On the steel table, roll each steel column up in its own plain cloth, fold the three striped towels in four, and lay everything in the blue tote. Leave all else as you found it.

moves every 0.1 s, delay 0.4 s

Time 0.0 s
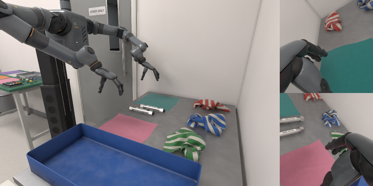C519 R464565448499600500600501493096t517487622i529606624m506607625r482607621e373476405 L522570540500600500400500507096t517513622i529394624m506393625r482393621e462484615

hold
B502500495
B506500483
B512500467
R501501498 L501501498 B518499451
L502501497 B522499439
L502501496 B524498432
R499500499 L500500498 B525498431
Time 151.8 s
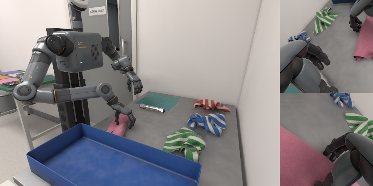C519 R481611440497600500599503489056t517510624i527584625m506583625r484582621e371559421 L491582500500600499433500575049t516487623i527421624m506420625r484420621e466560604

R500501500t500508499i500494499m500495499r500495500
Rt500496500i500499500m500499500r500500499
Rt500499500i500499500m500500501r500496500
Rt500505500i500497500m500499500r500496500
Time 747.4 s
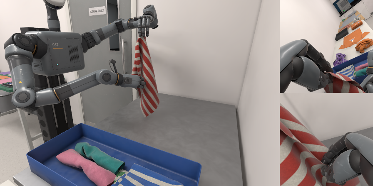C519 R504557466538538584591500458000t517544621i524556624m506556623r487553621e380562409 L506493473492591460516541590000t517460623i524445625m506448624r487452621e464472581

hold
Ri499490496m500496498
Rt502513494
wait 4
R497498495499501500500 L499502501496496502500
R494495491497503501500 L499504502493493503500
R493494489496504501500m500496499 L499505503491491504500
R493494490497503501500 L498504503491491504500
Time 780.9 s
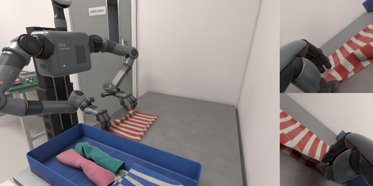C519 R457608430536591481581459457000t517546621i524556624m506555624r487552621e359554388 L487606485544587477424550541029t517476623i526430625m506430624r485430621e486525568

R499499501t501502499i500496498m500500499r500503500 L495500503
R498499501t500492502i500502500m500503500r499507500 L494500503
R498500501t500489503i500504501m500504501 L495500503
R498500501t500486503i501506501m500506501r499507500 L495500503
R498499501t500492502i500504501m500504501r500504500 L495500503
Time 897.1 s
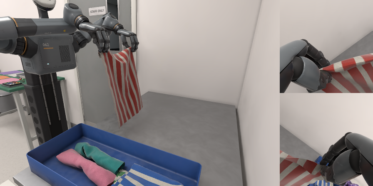C519 R459510433524596487585473454000t517543621i524556624m506555623r487551621e362492391 L487513484524596487415527546000t517455620i525442624m506443624r487446621e439460590

L502501499500500500500 B479500500
hold
hold
L505503497
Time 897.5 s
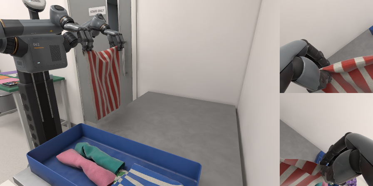C519 R439509443524596487584472454000t517543621i524556624m506555623r487551621e341492402 L467512495524596487415528545000t517455620i525442624m506443624r487447621e419460601

hold
hold
hold
hold
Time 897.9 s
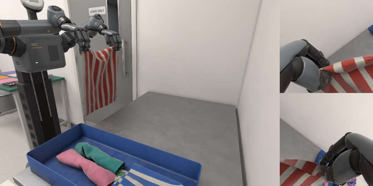C519 R437510444524596487584473454000t517543621i524556624m506555623r487551621e336492405 L466513496524596487415527545000t517455620i525442624m506443624r487447621e414460603

hold
hold
hold
hold
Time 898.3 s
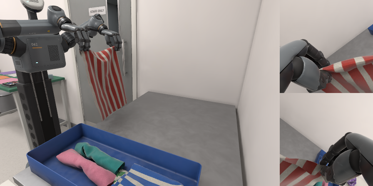C519 R436509445524596487584472454000t517543621i524556624m506555623r487551621e337492405 L465512497524596487415528545000t517455620i525442624m506443624r487447621e414460603

hold
hold
hold
hold
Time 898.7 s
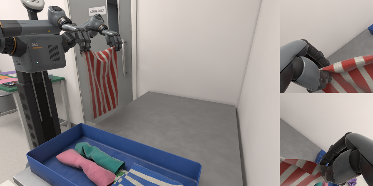C519 R437510445524596487584472454000t517543621i524556624m506555623r487551621e337492405 L465513497524596487415528545000t517455620i525442624m506443624r487447621e414460603

hold
hold
hold
hold
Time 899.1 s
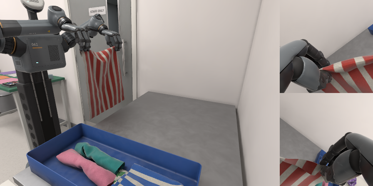C519 R437510445524596487584472454000t517543621i524556624m506555623r487551621e337492405 L465513496524596487415528545000t517455620i525442624m506443624r487447621e414460603

hold
R496507502501500501500 L496509503501500501500
R493515504501500502500 L493519505501500502500
R491520504501500503500 L492525506501500503500
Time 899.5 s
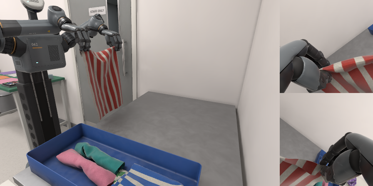C519 R437510445524596487584472454000t517543621i524556624m506555623r487551621e337492405 L465512497524596487415528545000t517455620i525442624m506443624r487447621e414460603

R492522503502500503500 L493526506502500504500
R493524503502500503500 L494527505502500503500
R494525503502500503500 L494529504502500503500
R494527503502500504500 L494530504502500503500
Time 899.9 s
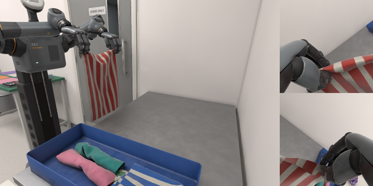C519 R435514446522597488585475454000t517543621i524556625m506555623r487551621e336493404 L463518498522597488415525546000t517455620i525442624m506443624r487447621e414462604

R495528503502500504500 L495531503502501503500
R496530502502500503500e497510498 L495533503502500504500
R496533502502500503500e497510498 L496535502502500504500
R496537502502500504500e499512499 L497537502502500504500
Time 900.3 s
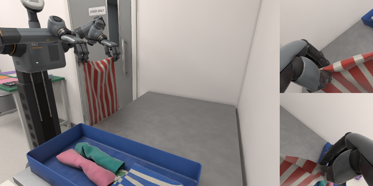C519 R431526447517598491586481453000t517543621i524556625m506555623r487551621e334498403 L460532500517598491413519546000t517455620i525442624m506443624r487447621e417465604

R497540502502499505500 L497539502502500504500
R499539501503500504500 L498539501502500504500
R499539501503500504500 L499538500502500504500
R501539500502500504500 L500539500502500504500e515518489
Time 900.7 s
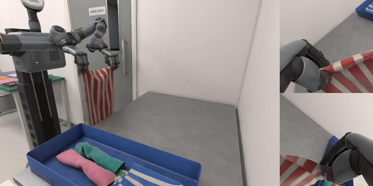C519 R429541448511599494587487453000t517543621i524556625m506555623r487551621e333503403 L458547501511599494413513547000t517455620i525442624m506443624r487447621e421469601

R502539499502500504500 L501539499502500504500e515521490
R505539498502500504500 L502539499502500504500e513519487
R506539497502500504500 L504538498502500504500e511517485
R507535496503500503500 L505534498502500504500e509514485
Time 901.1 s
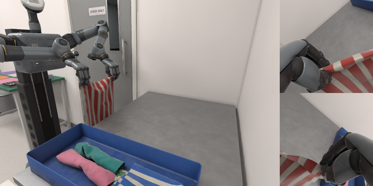C519 R429556449506600497588494453000t517544621i524556625m506555623r487551621e334509403 L457562502506600497412507547000t517455620i525442624m506443624r487447621e425473597

R508532495503500503500 L505530497502500504500e508513485
R511529493502500504500 L507526496502500504500e507511484
R514526493503500505500 L509522494502500505500
R518524491503500505500 L513520493503500506500
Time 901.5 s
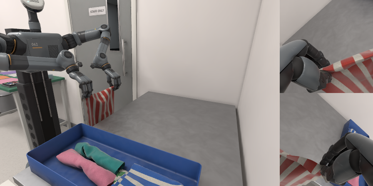C519 R431573448499600500588501453000t517544621i524556625m506555623r487551621e336516405 L458579501499600500412499547000t517455620i524442624m506443624r487447621e431482591

R521522489503500505500 L516518492503500505500
R521520488503500505500 L517515491503500505500
R521517488503500505500 L517513490503500505500
R521514489502500504500 L517510490502500504500
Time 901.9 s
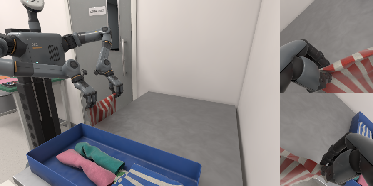C519 R436586445492600504588509453000t517544621i524556625m506555623r487551621e340521407 L461590499492600504412491547000t517455620i524442624m506443624r487447621e434486584

R520512490502500504500 L517509491502500504500e501501477
R519511490502500504500 L517508491502500504500
R519510489502500503500 L518506490502500503500
R519508489502500503500 L518505489502500503500
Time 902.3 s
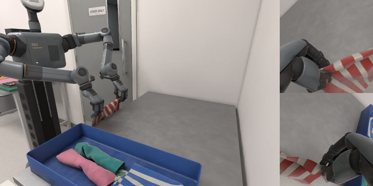C519 R445594440484598509587518454000t517544621i524556625m506555623r487551621e347524412 L469597495484598508413482547000t517455620i524442624m506443624r487447621e436489574

R518507490502500503500 L518503490502500503500
R511504494501500502500e513497510 L511502494502500502500
hold
hold
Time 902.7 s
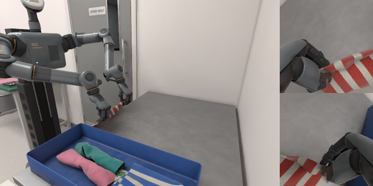C519 R453599436478597512585525454000t517544621i524556625m506555623r487551621e355525418 L476600492478597511415475546000t517455620i524442624m506443624r487447621e437491565

R499499500
hold
hold
R501501501
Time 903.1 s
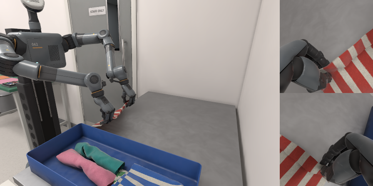C519 R457600434476596513585528455000t517544621i524556625m506555623r487551621e361525422 L480601490475596513416472546000t517455620i524442624m506443624r487447621e437493559

hold
hold
hold
hold
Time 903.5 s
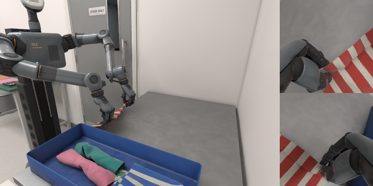C519 R457600434476596513585528455000t517544621i524556625m506555623r487551621e361525422 L480601490476596513415472546000t517455620i524442624m506443624r487447621e437493559

hold
hold
hold
hold
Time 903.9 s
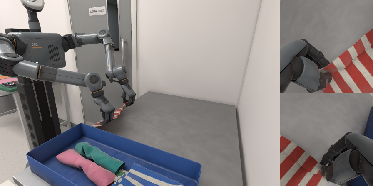C519 R457600434476596513585528455000t517544621i524556625m506555623r487551621e361525422 L480601490476596513415472546000t517455620i524442624m506443624r487447621e437493559

B503500500
B510500500
B519500500
B529500500
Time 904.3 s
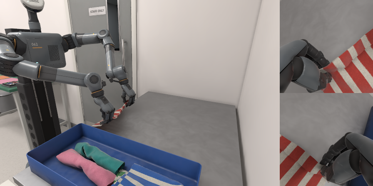C519 R457600434476596513585528455000t517544621i524556625m506555623r487551621e361525422 L480601490476596513415472546000t517455620i524442624m506443624r487447621e437493559

B537500500
B544500500
B550500500
B556500500
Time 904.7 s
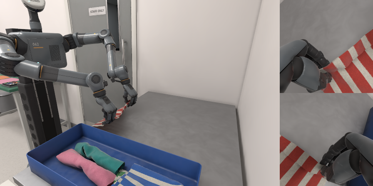C519 R461600431476596513585527455000t517544621i524556625m506555623r487551621e364525420 L484600487476596513415473546000t517455620i524442624m506443624r487447621e440493557

B559500500
B561500500
B562500500
B562500500
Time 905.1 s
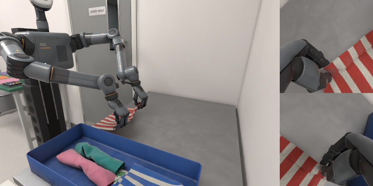C519 R479600422476596513585527455000t517544621i524556625m506555623r487551621e380525411 L502600477476596513415473546000t517455620i524442624m506443624r487447621e457493549

B560500500
B556500500
B552500499
B546500499
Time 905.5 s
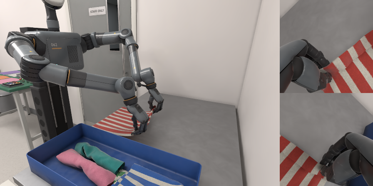C519 R503601409476596513585528455000t517544621i524556625m506555623r487551621e403525399 L526601464476596513415472546000t517455620i524442624m506443624r487447621e480493536

B538500500
B530500500
B521500500
B513500500
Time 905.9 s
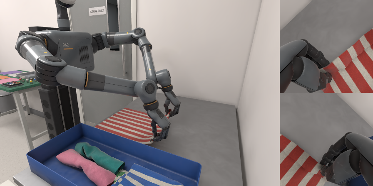C519 R524601397476596513585528455000t517544621i524556625m506555623r487551621e425525387 L547601453476596513416472546000t517455620i524442624m506443624r487447621e501493524

hold
hold
hold
hold
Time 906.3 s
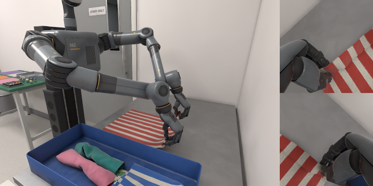C519 R534601391476596513585528455000t517544621i524556625m506555623r487551621e437525380 L557601447476596513416472546000t517455620i524442624m506443624r487447621e513493517

hold
hold
hold
hold
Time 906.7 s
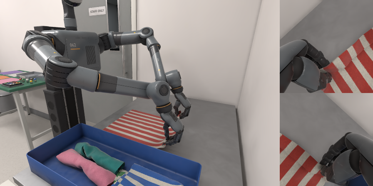C519 R534600391476596513585527455000t517544621i524556625m506555623r487551621e438525380 L557601447476596513415472546000t517455620i524442624m506443624r487447621e514493517

R501503499498500496500 L502503499498500496500
R503508498495500492500 L504508498495500492500e502509508
R504510497494500490500 L504510498494500490500e503517517
R504508498495500490500 L503508499494500490500e503519517
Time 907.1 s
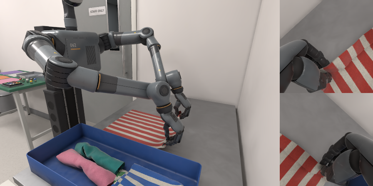C519 R535601391476596513585528455000t517544621i524556625m506555623r487551621e438525380 L558601447476596513416472546000t517455620i524442624m506443624r487447621e514493517

R503508499495501491500 L503507499495499491500
R502507499496501492500 L502506499495500493500
R502507498497500493500 L503506499496500493500
R502507498496500493500 L502506499496500493500
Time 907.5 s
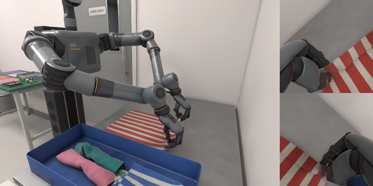C519 R536604390487599507587515453000t517544621i524556625m506555623r487551621e436527379 L560604446487599507413485547000t517455620i524442624m506443624r487447621e515497520

R502507499496500493500 L502505499496500493500
R501506500497500493500 L501504500496500494500
L500502500497500496500
R499501500499500499500 L500501500
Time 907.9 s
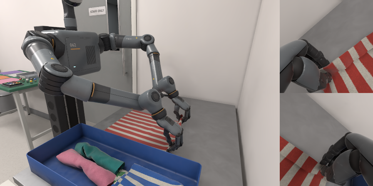C519 R538607389498600501588502452000t517544621i524556625m506555623r487551621e433531378 L561606445499600501412498547000t517455620i524442624m506443624r487447621e515504525

hold
R500500500
hold
hold
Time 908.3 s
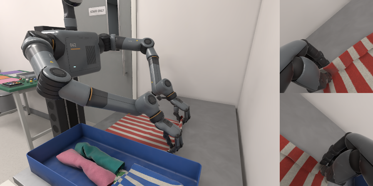C519 R538609389506600497588494452000t517544621i524556625m506555623r487551621e431534378 L562608445506600497412507547000t517455620i525442624m506443624r487447621e515509528

R501499500500500499500t502510496i499491496m500497499r500502500 Lt501493497i499509497m500503499r500498500
Rt500499500i500498498m500501500r499506500 L501500499t500504501i500502499m500499500r500495500
R501500499t500489502i500505500m500506501r499509500 Lt500513503i500495501m500494501r499492500
Ri500503500m500505501 L501499499500500499500i500496501m500496501
R501500499499500499500t500485502i501509501m500508501r499509500 L501499500t500515502i501492501m500493501r499492500
Rt500494501i500504500m500503500r500504500 L501500500t500505501i500497500m500498500r500497500
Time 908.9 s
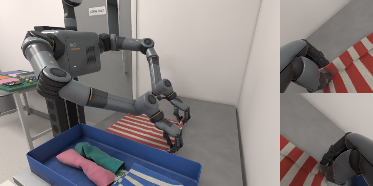C519 R539609389506600497588493453000t517543621i524557625m506555623r487552621e431534378 L562608445506600497412507547000t517456621i525442624m506443624r487446621e515509528

R501500500t500493500i501506500m500506500r499507500 L502500500499500499500t500506500i501494500m500494500r499494500
Rt500498500i500502500m500503500r500502500 Lt500501500i500499500m500498500r500498500
R502499499500500499500t500495500i501506500m500506500r499506500 L501500500t500506500i501495500m500494500r499494500
Rt500498500i500503500m500503500r500502500 L501499499t500502500i500499500m500498500r500498500
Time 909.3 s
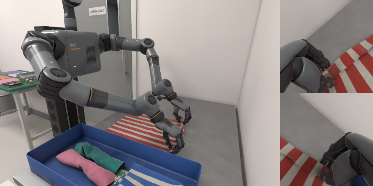C519 R539609388507600496588492453012t517533623i525561624m506561624r486561621e431535379 L562608444507600497412508547014t517468623i525438625m506438625r486438621e515509528

R501500499t500494500i501506500m500506500r499506500 L501499499t500506500i501494500m500494500r499494500
R501500500500500499500t500497500i500502500m500502500r500502500 L501499499499500499500t500502500i500498500m500498500r500498500
R501500500t500494500i501505500m500506500r499506500 L501500499t500506500i501494500m500494500r499494500
R501499500 L501499500
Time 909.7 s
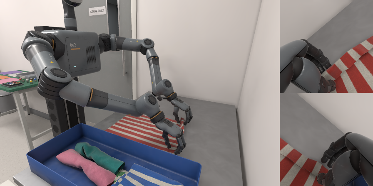C519 R540609388508600496588491453025t517526623i525568624m506568624r486568621e431535379 L563608444508600496412509547026t517474624i525432625m506432625r486432621e515510528

R500494500499500500500t500496500 L500495500
R498489500 L499491500
R497487501i500501500 L498488501e501490502
R497487501 L497487501e501488502
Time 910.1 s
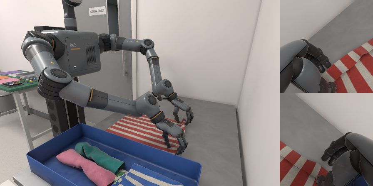C519 R540609388509600496588490453033t517522623i526572624m506572624r485572621e431535379 L563608444509599495412510547033t517478624i526429625m506428625r485428621e515511529

R498487501e499491494 L498488501
R498488501 L499490501
R499493501 L499494501
L499498500
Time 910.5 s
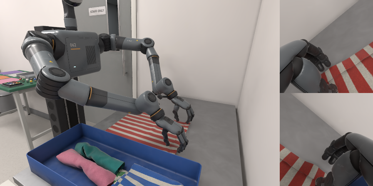C519 R540604388509599495588490453040t517519623i526575624m506575624r485575621e430533377 L563604444509599495412510547040t517481623i526425625m506425625r485425621e515507530

R500499499
hold
hold
hold
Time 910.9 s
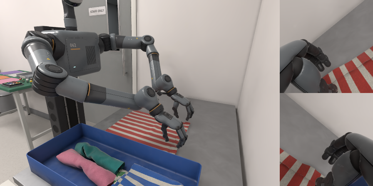C519 R539600389509599495588490453040t517518623i526575624m506575624r485575621e430531376 L562600444509599495412510547040t517481623i526425625m506425625r485425621e515504531

R493496506t500497500i500503500m500503500r500503500 L493496504t500503500i500497500m500497500r500497500
R485493512501500501500 L487493508t500502500i500498500m500498500r500498500
R481493515t500495500i500505500m500505500r500505500 L484492510501500501500t500505500i500495500m500495500r500495500
R481495515t500497500i500502500m500502500r500502500 L483494510t500502500i500498500m500499500r500499500
R482497514500500501500t500495500i500505500m500505500r500505500 L483497509501500501500t500506500i501494500m500495500r499495500
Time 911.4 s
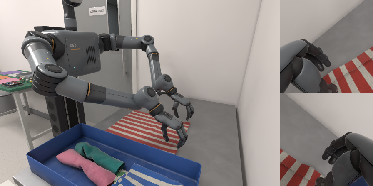C519 R538600389509599495588490453041t517518623i526576625m506576624r485576621e429530375 L561600445509600495412510547041t517482623i526425625m506424625r485424621e515504532

R482498512501500502500t500498500i500502500m500502500r500502500e492497494 L484499509t500502500i500498500m500499500r500499500e499494508
R482499512t500494500i501506500m500506500r499506500e492496494 L484500509501500502500t500507500i501494500m500493500r499493500
R481500512t500498500i500502500m500502500r500502500 L484499510t500502500i500499500m500498500r500498500
R480501512501500501500t500495500i500505500m500505500r500505500 L484500509t500506500i500495500m500494500r499494500
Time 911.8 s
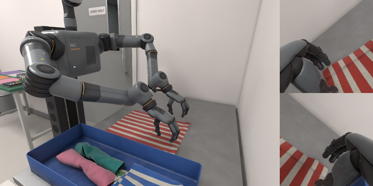C519 R530597396508600496588491453050t517513623i527580625m506580624r484580621e424530372 L554597449508600496412509547049t517486624i527420625m506421625r484420621e515501537

R481503511501500502500t500498500i500501500m500501500r500502500 L484503509501501501500t500502500i500498500m500498500r500499500
R482505510501501502500t500496500i500504500m500504500r500504500 L484505509501501502500t500505500i500495500m500496500r500496500
R481509510t500498500i500502500m500501500r500502500 L484508509t500502500i500498500m500498500r500498500
R481511510t500496500i500504500m500504500r500503500 L484510509501500502500t500504500i500497500m500497500r500496500
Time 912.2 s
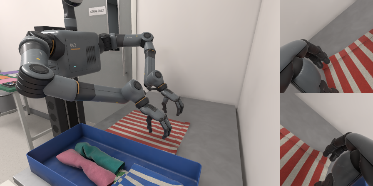C519 R523597400507600497588493453058t517510623i527584625m506584624r484584621e422530370 L548597452506600497412507547057t517490624i527416625m506416625r484416621e514499539

R480512511501500502500t500498500i500502500m500502500e493504499 L483512509i500498500
R480514511t500497500i500503500m500503500r500503500e494503499 L483513510501501501500t500503500i500497500m500497500r500497500
R482515510501501502500m500502500 L484513509501501501500
R489510506 L491508505
